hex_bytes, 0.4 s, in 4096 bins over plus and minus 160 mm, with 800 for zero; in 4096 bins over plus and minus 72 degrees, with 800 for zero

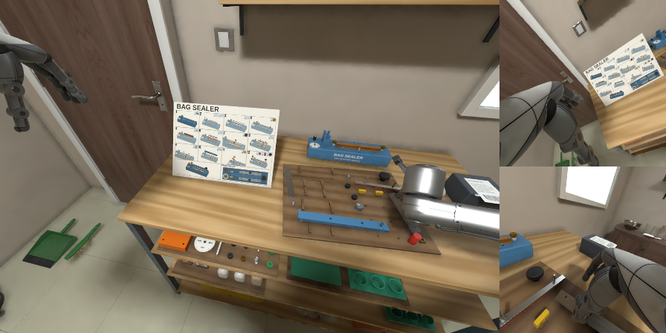R 545 509 453, 6 92 39, 98 -12 12, 18, tips 16 27 122, 18 75 124, 7 47 80, -11 44 71. L -374 158 357, 0 100 0, -6 0 -100, 104, tips 9 10 133, 25 -112 135, 6 -113 135, -11 -113 131. Base. Camera 572, 0 65 76, 100 0 0

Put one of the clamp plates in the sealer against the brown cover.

66774181B7AE7F8919D32800800800800800800800800800800800800800800800800800800000800800800800800800800800800800800800800800800
